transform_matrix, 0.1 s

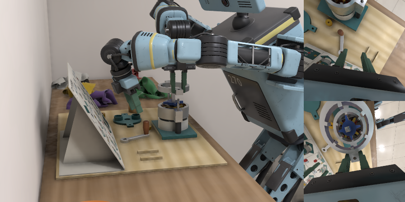R 426 92 186, 0 1 -100, -99 15 0, 26. L 595 123 144, -35 -3 -94, -11 99 1, 43. Base. Camera 1023 1486 536, -33 -91 -25, -94 34 -1
right matrix: -0.154 -0.988 0.001 0.426 -0.988 0.154 0.006 0.092 -0.006 0.000 -1.000 0.186; gripper: 0.026
left matrix: -0.932 -0.110 -0.346 0.595 -0.106 0.994 -0.031 0.123 0.348 0.008 -0.938 0.144; gripper: 0.043
base: 0.000 0.000 0.000

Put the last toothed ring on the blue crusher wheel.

right matrix: -0.154 -0.988 -0.001 0.427 -0.988 0.154 -0.006 0.090 0.006 0.000 -1.000 0.177; gripper: 0.000
base: 0.000 0.000 0.001
